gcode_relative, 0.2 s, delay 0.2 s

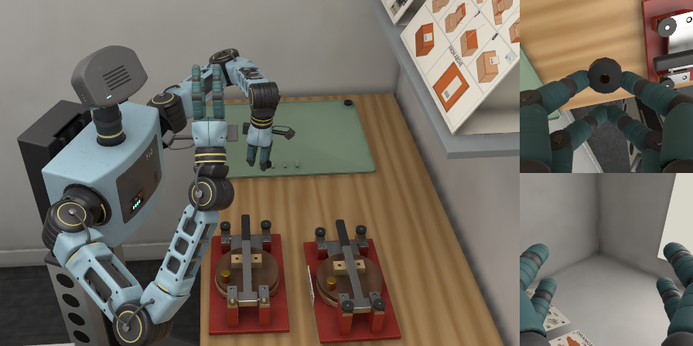R 350 -66 680, -25 60 75, 29 -70 66, 99, tips 19 -58 131, 19 58 131, -19 58 131, -19 -58 131. L 320 281 217, -7 0 -100, 15 -99 -1, 22, tips 18 17 130, 19 -20 131, -19 -4 131, -19 6 130. Base. Camera 806 -1008 1282, -27 73 -63, 94 35 0

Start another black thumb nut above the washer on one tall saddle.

T1 G91 G1 X0.1 Y-0.4 Z0.0 A0.0 B0.0 C0.0 S99.5
T2 G91 G1 X19.1 Y-49.0 Z0.5 A0.0 B0.2 C-6.4 S7.1
